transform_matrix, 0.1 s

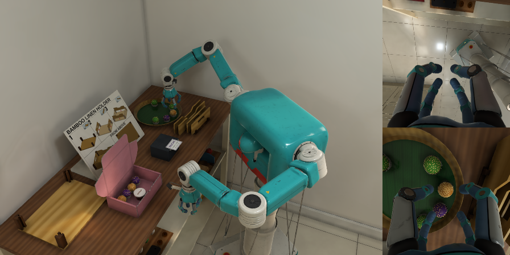R 210 -704 96, -14 -10 -99, 0 100 -10, 64, tips 0 -38 123, 38 0 123, 0 39 123, -39 0 123. L 458 75 98, 0 0 -100, 0 -100 0, 26, tips 0 20 123, 19 0 123, 0 -19 123, -19 0 123. Base. Camera 861 974 1261, -34 -73 -60, -90 43 -2
right matrix: -0.990 0.000 -0.139 0.210 0.014 0.995 -0.097 -0.704 0.139 -0.098 -0.986 0.096; gripper: 0.064; thumb: 0.000 -0.038 0.123; index: 0.038 0.000 0.123; middle: 0.000 0.039 0.123; ring: -0.039 0.000 0.123
left matrix: 1.000 0.001 -0.002 0.458 0.001 -1.000 0.000 0.075 -0.002 0.000 -1.000 0.098; gripper: 0.026; thumb: 0.000 0.020 0.123; index: 0.019 0.000 0.123; middle: 0.000 -0.019 0.123; ring: -0.019 0.000 0.123
base: 0.000 0.000 0.000

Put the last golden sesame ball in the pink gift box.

right matrix: -0.990 0.001 -0.139 0.209 0.014 0.995 -0.097 -0.703 0.139 -0.098 -0.985 0.083; gripper: 0.060; thumb: 0.000 -0.036 0.123; index: 0.036 0.000 0.123; middle: 0.000 0.036 0.123; ring: -0.036 0.000 0.123
left thumb: 0.000 0.020 0.124; index: 0.020 0.000 0.123; middle: 0.000 -0.020 0.123; ring: -0.020 0.000 0.123
